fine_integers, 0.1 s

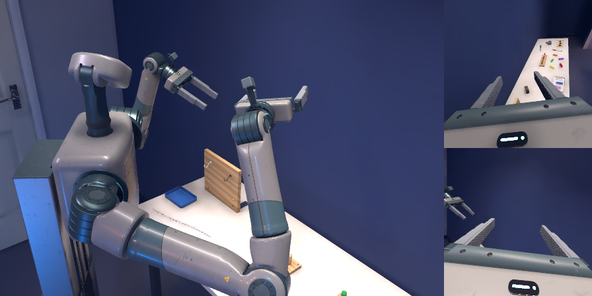R 534 2 780, 38 92 -7, 91 -36 21, 128. L 357 496 546, 81 -37 -46, -45 -89 -6, 89. Camera 333 -1094 1237, 4 87 -49, 100 -4 1
53386,160,77960,-14775,-12403,-15905,12800,35697,49622,54600,24540,-6295,15221,8927

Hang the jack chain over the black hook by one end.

53379,160,77974,-14768,-12395,-15925,12800,36352,50590,46997,25595,-6100,13857,8427
